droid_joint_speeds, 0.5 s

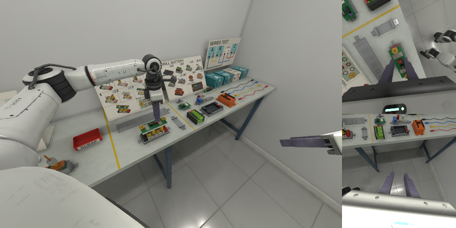R joints 79 62 -71 106 -95 66 4, 557 -226 183, 45 36 -82, 63 -77 0, 36. L joints 92 51 -89 89 -89 93 -10, 508 306 127, -1 0 -100, -73 -68 0, 34. Torso joints 388. Base. Head 27 40. Camera 146 39 517, 68 35 -64, 46 -89 0

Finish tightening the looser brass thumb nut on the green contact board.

[0.00, 0.00, 0.00, 0.00, 0.00, 0.00, 0.00, 0.72, 0.01, -0.18, -0.01, -0.21, 0.00, -0.01, 1.62, 0.73, -0.002, 0.000, 0.000, 0.000, 0.00, 0.00]
